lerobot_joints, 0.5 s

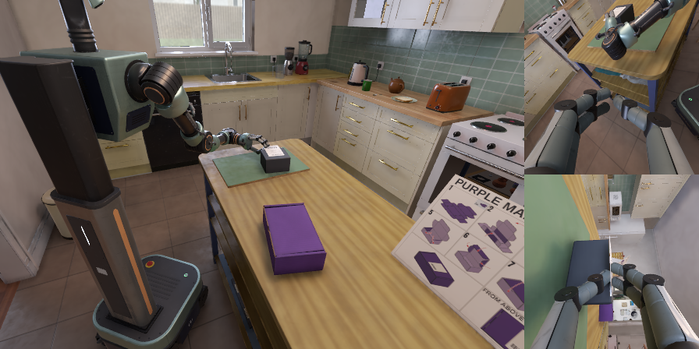R joints 29 -1 48 -88 -104 103, 501 -453 938, -24 -97 0, 1 0 100, 0, tips 0 -8 145, 12 6 147, -12 6 147. L joints 39 -4 71 53 -100 -13, 606 15 1015, 0 -82 -57, -87 28 -41, 3, tips 0 11 145, 12 -10 146, -12 -10 147. Torso joints 753. Base. Camera -602 -762 1473, 82 24 -52, 29 -96 3
{"right_j1.pos": 29.2, "right_j2.pos": -1.2, "right_j3.pos": 48.3, "right_j4.pos": -87.9, "right_j5.pos": -104.3, "right_j6.pos": 102.7, "right_grip.pos": 0, "right_thumb_x.pos": 0.0, "right_thumb_y.pos": -8.0, "right_thumb_z.pos": 145.2, "right_index_x.pos": 11.5, "right_index_y.pos": 5.6, "right_index_z.pos": 146.6, "right_middle_x.pos": -11.5, "right_middle_y.pos": 5.7, "right_middle_z.pos": 146.7, "left_j1.pos": 39.1, "left_j2.pos": -3.8, "left_j3.pos": 70.6, "left_j4.pos": 53.2, "left_j5.pos": -99.9, "left_j6.pos": -12.7, "left_grip.pos": 2, "left_thumb_x.pos": 0.0, "left_thumb_y.pos": 10.6, "left_thumb_z.pos": 145.4, "left_index_x.pos": 11.5, "left_index_y.pos": -9.6, "left_index_z.pos": 146.5, "left_middle_x.pos": -11.5, "left_middle_y.pos": -9.5, "left_middle_z.pos": 146.7, "t1.pos": 752.6, "forward.pos": 0.0, "left.pos": 0.0, "turn_left.pos": 0.0}

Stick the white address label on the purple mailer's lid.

{"right_j1.pos": 25.6, "right_j2.pos": -1.1, "right_j3.pos": 62.8, "right_j4.pos": -82.7, "right_j5.pos": -103.5, "right_j6.pos": 101.2, "right_grip.pos": 0, "right_thumb_x.pos": 0.0, "right_thumb_y.pos": 5.4, "right_thumb_z.pos": 138.2, "right_index_x.pos": 11.5, "right_index_y.pos": -5.4, "right_index_z.pos": 141.1, "right_middle_x.pos": -11.5, "right_middle_y.pos": -6.7, "right_middle_z.pos": 140.9, "left_j1.pos": 39.1, "left_j2.pos": -3.8, "left_j3.pos": 70.6, "left_j4.pos": 53.2, "left_j5.pos": -99.9, "left_j6.pos": -12.7, "left_grip.pos": 3, "left_thumb_x.pos": 0.0, "left_thumb_y.pos": 11.0, "left_thumb_z.pos": 145.5, "left_index_x.pos": 11.5, "left_index_y.pos": -10.3, "left_index_z.pos": 146.6, "left_middle_x.pos": -11.5, "left_middle_y.pos": -9.9, "left_middle_z.pos": 146.8, "t1.pos": 752.6, "forward.pos": 0.0, "left.pos": 0.0, "turn_left.pos": 0.0}
